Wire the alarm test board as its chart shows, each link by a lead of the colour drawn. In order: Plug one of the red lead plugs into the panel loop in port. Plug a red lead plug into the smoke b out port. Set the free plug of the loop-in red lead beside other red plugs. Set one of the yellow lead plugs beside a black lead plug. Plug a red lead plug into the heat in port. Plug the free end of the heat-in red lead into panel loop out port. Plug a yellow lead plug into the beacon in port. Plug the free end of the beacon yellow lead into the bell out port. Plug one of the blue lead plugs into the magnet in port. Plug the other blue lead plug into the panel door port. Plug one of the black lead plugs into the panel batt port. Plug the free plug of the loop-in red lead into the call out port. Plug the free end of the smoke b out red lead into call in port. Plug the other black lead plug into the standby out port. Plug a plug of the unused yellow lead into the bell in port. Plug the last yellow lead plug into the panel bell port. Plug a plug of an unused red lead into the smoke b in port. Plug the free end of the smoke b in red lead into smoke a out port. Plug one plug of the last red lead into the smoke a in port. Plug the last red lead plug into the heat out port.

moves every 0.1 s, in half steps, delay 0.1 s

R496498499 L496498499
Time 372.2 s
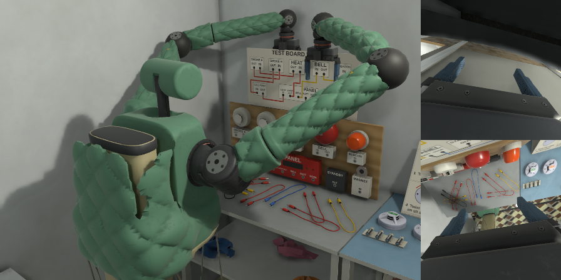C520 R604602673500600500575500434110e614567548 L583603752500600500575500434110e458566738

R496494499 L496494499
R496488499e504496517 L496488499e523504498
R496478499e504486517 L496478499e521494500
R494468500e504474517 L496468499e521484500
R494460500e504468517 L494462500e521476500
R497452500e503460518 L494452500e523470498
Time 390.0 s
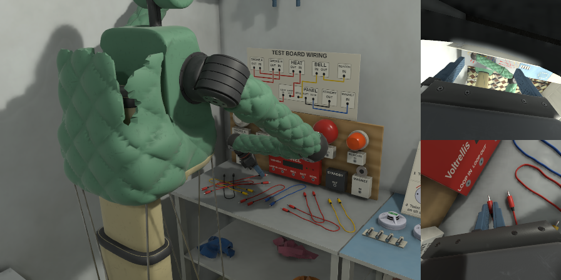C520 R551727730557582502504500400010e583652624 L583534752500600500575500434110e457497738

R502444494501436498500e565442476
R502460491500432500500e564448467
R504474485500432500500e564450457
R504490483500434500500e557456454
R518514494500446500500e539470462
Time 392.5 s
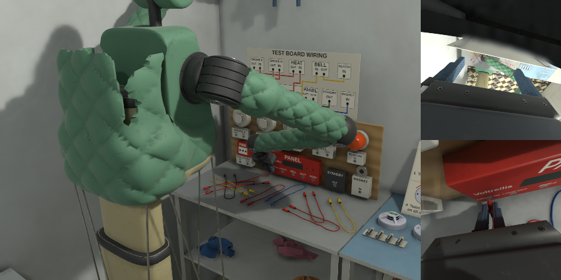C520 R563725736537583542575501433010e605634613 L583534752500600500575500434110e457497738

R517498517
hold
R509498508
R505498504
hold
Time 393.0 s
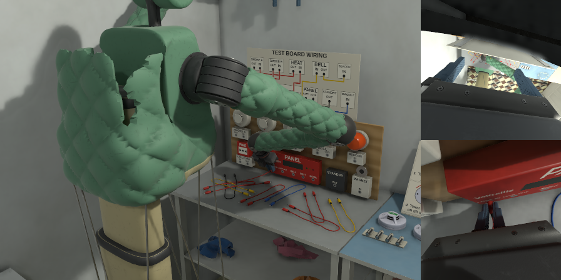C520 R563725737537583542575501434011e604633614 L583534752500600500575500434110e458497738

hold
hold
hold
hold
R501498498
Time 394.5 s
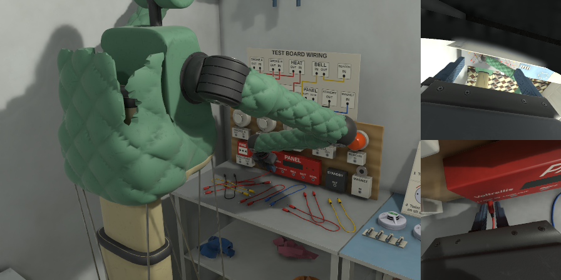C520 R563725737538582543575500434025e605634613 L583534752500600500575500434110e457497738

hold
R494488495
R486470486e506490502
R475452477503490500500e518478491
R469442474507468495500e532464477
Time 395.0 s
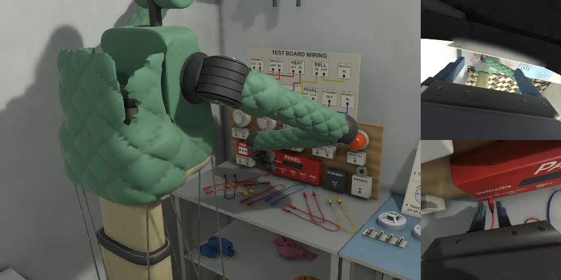C520 R561722735538582543575500434025e605633613 L583534752500600500575500434110e457497738

R467446477511448493500e538458467
R473470488514436493500e535460467
R470486496512428495500e531462469
R458496494511424496500e527456481
R445496488510424501500e524446497
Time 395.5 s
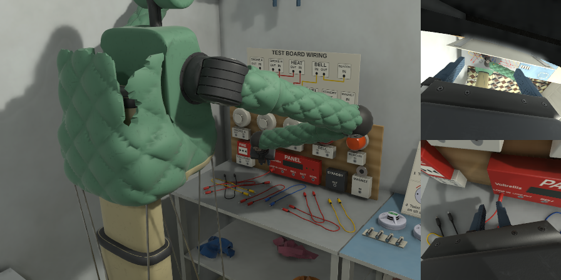C520 R553713732514576564598500479025e615623604 L583534752500600500575500434110e457497738

R433496483507426501500e519434518
R423496477504426501500e510418545
R414494472504424501500e498394577
R411494469502424501500e482378605
R409496465499424502500
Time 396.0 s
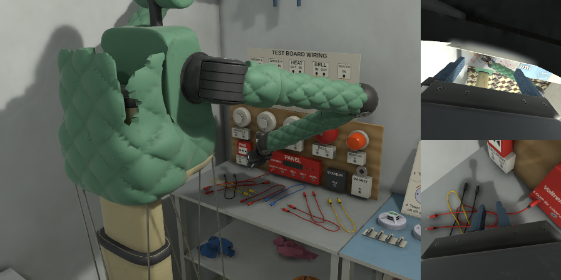C520 R535712726470571563590499543025e619605609 L583534752499600500575500434110e457497738

R410494464497424500500
R412496462498422499500
R416496461498424496500
R423498461497430495500
R426496464495430493500e391434617
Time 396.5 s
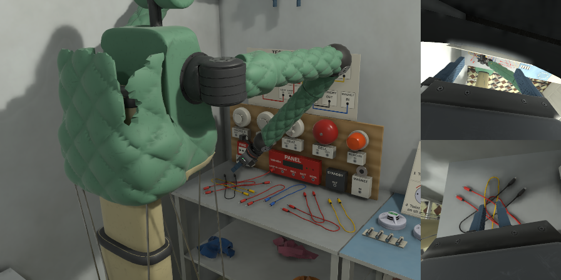C520 R512712715438573528540499592025e599570646 L583534752500600500575500434110e457497738

R428496461495430491500e404464592
R433500459496428486500e410480579
R437504460500428484500e410492573
R441512464500432484500e413504566
R460524477502452488500e439522545
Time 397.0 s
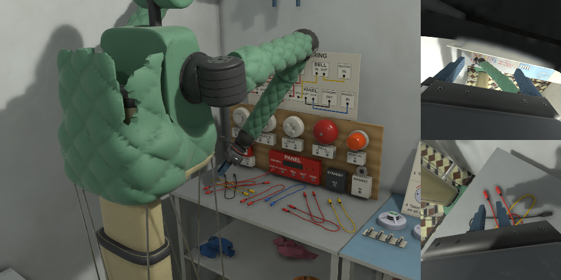C520 R496713707440579491485499599025e581563662 L583534752500600500575500434110e457497738

R478530486501474493500e471540522
R491522492e496542505
R497508495500496500500e509532495
Re515532492
R500498497
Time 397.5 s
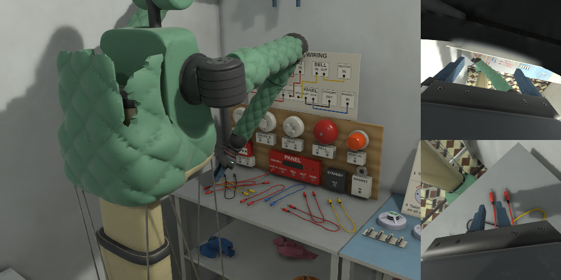C520 R492718704445582481467500594025e573567668 L583534752500600500575500434110e458498737

hold
hold
hold
hold
R491514495501502498500e509540495 Le528516498
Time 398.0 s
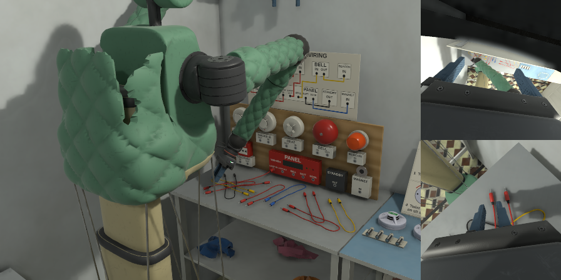C520 R492718704445582481467500594025e574568668 L582534752500600500575500434110e457497738

R481532492e512566492
R469548490500502500500e511582491
R466552490500504500500e505588491
R469542490e507576488
R475532489e509568486
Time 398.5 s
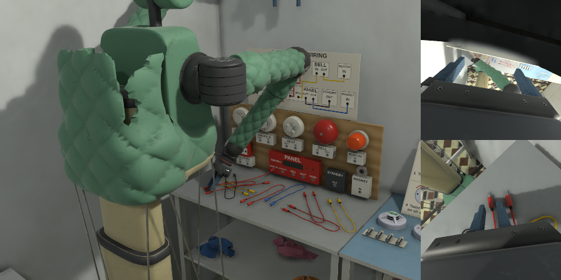C520 R486728703445582482469500595025e575579667 L583534752500600500575500434110e457497737

R484520494e513552485
R494506498e512536486
Re512532486
hold
R500498497e509526489
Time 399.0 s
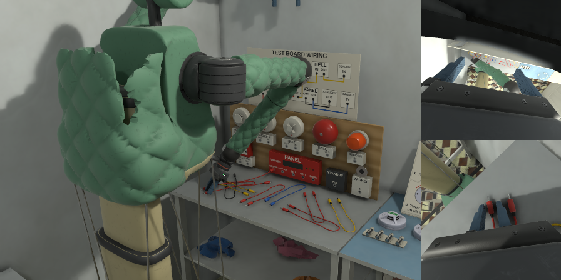C520 R483733702446582482470500595025e576588665 L583534752500600500575500434110e457497737

Re508524491
R500498497501500498476
hold
hold
hold
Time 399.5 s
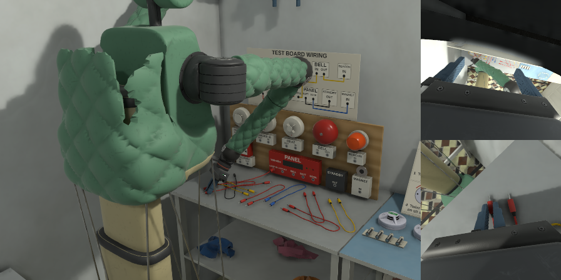C520 R483733702446582483470500595011e577589664 L583534752500600500575500434110e457497738

hold
hold
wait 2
R500474500502504501500
R505450504502512501500
R523438516500532500500
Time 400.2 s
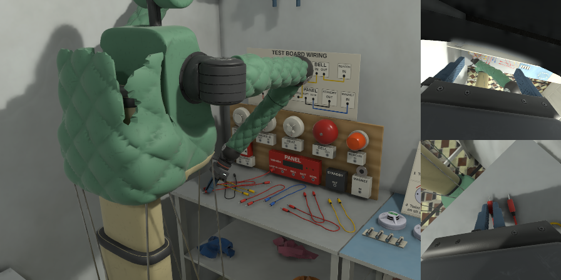C520 R484728703445582485473499596011e578584664 L583534752500600500575500434110e457497737

R535442527499554502500
R544450534500570503500
R549458538500574503500
R549462538502574501500
R549464538502572501500
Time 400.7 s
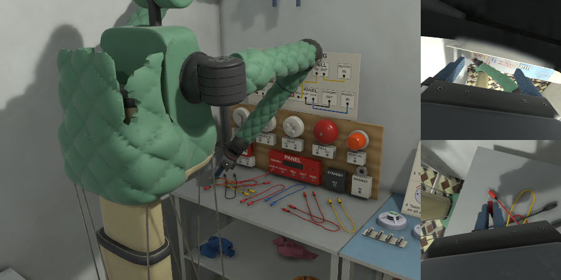C520 R494718711444582514524500597011e584572660 L583534752500600500575500434110e457497737

R549462538502572501500
R553460539502574501500
R556460536502574501500e501468496
R557462535503574500500e501474496
R557464532503572500500e505488494
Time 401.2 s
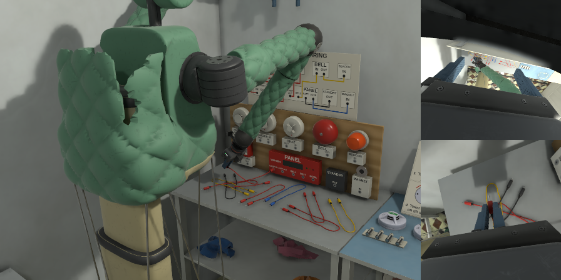C520 R507709721463581546577500563011e584558660 L583534752500600500575500434110e457497738

R558462533503574500500e524504481
R560462532502574501500e544528466
R559462529502574501500e554554457
R558462528503574500500e560574451
R559462526501574498500e555596450
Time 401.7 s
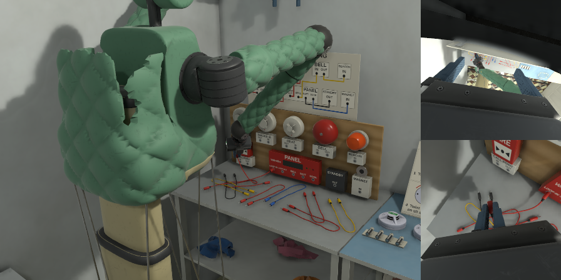C520 R522699730498580560600500503011e591559653 L583534752500600500575500434110e457497737

R558464525501572498500e541584461
R559464526503572500500e512556486
R566466537503570500500e494530508 Le526514501
R568470547501562498500e482518519
R558486543501540498500e487518515
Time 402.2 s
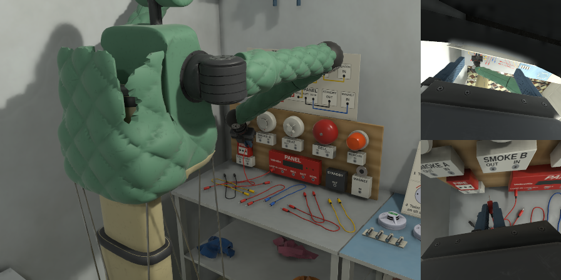C520 R538691739534580550582501443011e599573646 L583534752500600500575500434110e457496738

R540488536501516498500e492508509 Le527518496
R523500519500504500500e497510503
R512492510 Le527508499
hold
hold
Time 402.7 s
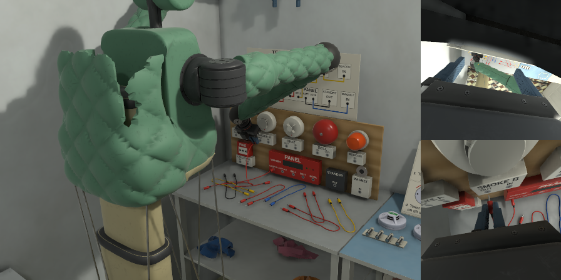C520 R546690746540580545575500433011e598574648 L583534752499600500575500434110e457498737

hold
hold
hold
hold
R503500500
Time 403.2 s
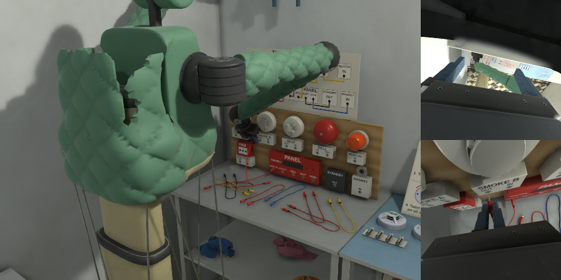C520 R545690746540580545575500433011e597574648 L583534752500600500575500434110e457497738

R503500503499500502500
R503500503
R505496504499500502500
R508498506
R511496509
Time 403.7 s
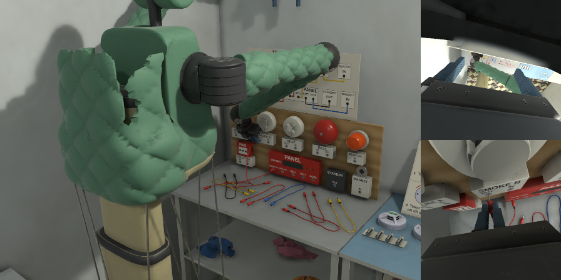C520 R547690747540580544575500433011e597574648 L583534752500600500575500434110e457497738

R512496510
R516494516
R519494518
R519494518
R516496516
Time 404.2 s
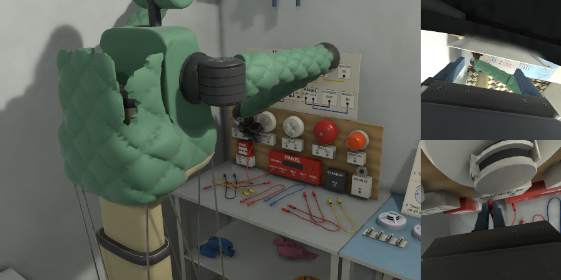C520 R549691750539581543575500433011e597575648 L583534752500600500575500434110e457497738

hold
R509496508
R506496505
hold
hold
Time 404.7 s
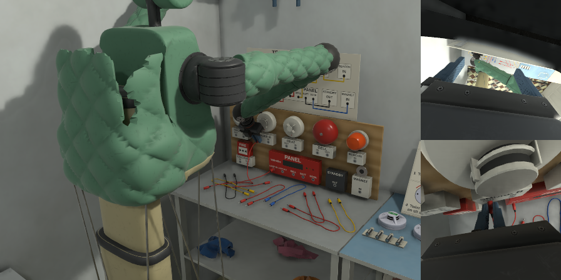C520 R549691750539581543575500433011e598575648 L583534752500600500575500434110e458497738

hold
R503496500
R498494496e497508503
Re495504506 Le524516499
R497494495
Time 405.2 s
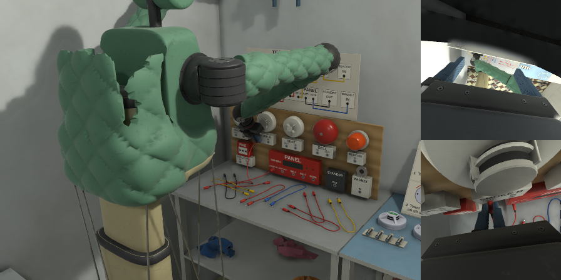C520 R549691750539581544575500433011e598575648 L583534752500600500575500434110e457497737

hold
hold
R498494496500500500513
hold
hold
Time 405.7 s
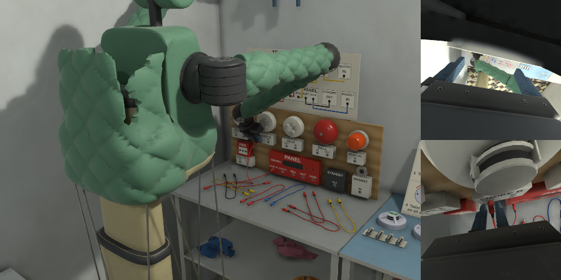C520 R549691750539581544575500433024e597574648 L583534752500600500575500434110e457497738

hold
R500496494
R490480487
R482462475500504500500
R477450452495516506500e509480492
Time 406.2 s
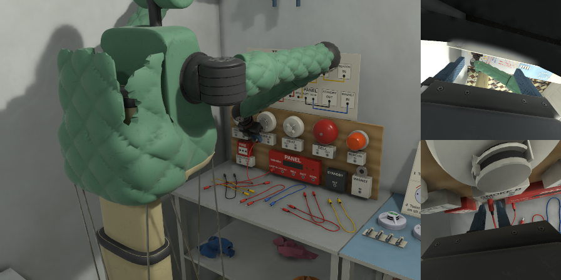C520 R548688748539581544575500433024e598574648 L583534752500600500575500434110e457497738

R481454429490532512500e513484485 Le525516498
R495474410486546520500e527504471
R511498397482554524500e537526456 Le530518499
R523528394485550524500e543544445
R523550401489538519500e539552447 Le527516499
